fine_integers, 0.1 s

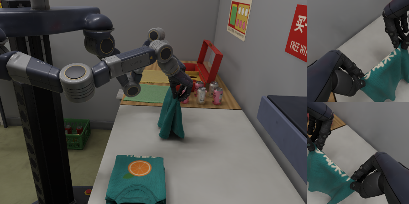R 418 344 1016, -20 8 -98, 51 86 -3, 1, tips 16 35 125, 22 49 125, 4 51 125, -12 47 121, -28 49 109. L 323 441 1016, 7 -20 -98, -87 -49 4, 0, tips 16 -35 125, 22 -51 126, 5 -51 124, -12 -47 122, -28 -49 109. Base. Camera 958 -424 1420, -60 68 -42, 74 67 4
41833,34412,101598,-7765,-28240,-349,62,1605,3458,12505,2198,4950,12544,436,5089,12505,-1249,4664,12136,-2785,4893,10921,32348,44149,101592,25825,-15123,2429,22,1594,-3540,12465,2180,-5073,12581,463,-5051,12416,-1217,-4676,12190,-2793,-4921,10912,0,0,0

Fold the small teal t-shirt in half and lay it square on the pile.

41996,34176,102699,-7764,-28240,-328,0,2063,7770,10151,1753,2562,11265,486,4048,11953,-1236,4685,12200,-2776,4889,10921,32505,44031,102674,25813,-15114,2446,0,2059,-7643,10212,1782,-2540,11271,524,-4186,11955,-1218,-4671,12191,-2777,-4972,10908,-8,-12,0
